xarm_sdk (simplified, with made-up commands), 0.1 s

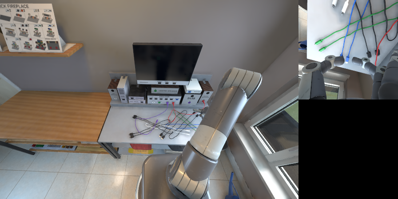R 480 -376 109, 3 -6 -100, 98 22 2, 19, tips 0 -23 158, 30 125 157, 0 20 160, -30 116 165. Base. Camera 19 153 921, 68 -3 -74, -4 -100 0
arm.set_servo_cartesian([480.4, -376.0, 108.6, 179.0, 3.5, 102.7])
arm.set_gripper_position(108)
arm.move_thumb(0.0, -22.5, 157.5)
arm.move_index(30.3, 125.0, 156.8)
arm.move_middle(0.0, 20.2, 160.2)
arm.move_ring(-30.3, 115.6, 164.7)
base.move(0.0, 0.0, 0.0)

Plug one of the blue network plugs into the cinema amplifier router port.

arm.set_servo_cartesian([465.1, -405.7, 97.4, 179.1, 4.0, 95.2])
arm.set_gripper_position(110)
arm.move_thumb(0.0, -22.3, 157.8)
arm.move_index(30.3, 124.3, 156.5)
arm.move_middle(0.0, 20.1, 160.1)
arm.move_ring(-30.3, 121.5, 159.3)
